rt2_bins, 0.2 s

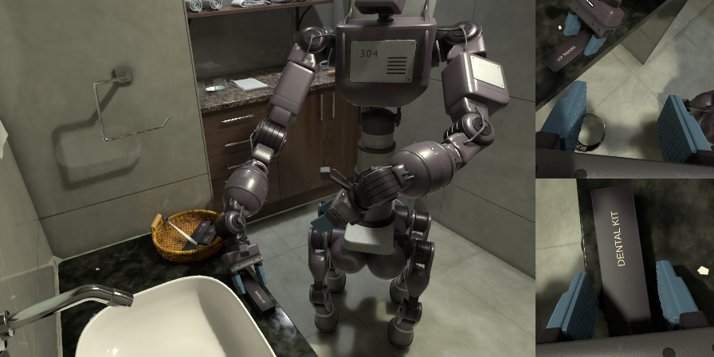R 735 -276 27, 44 46 -77, 73 -69 1, 56. L 663 -93 225, -9 -76 -65, -99 12 0, 66. Camera 1478 51 771, -84 -29 -46, -30 95 -6

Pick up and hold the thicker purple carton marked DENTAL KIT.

0 129 128 126 128 128 128 104 128 128 128 128 128 128 76
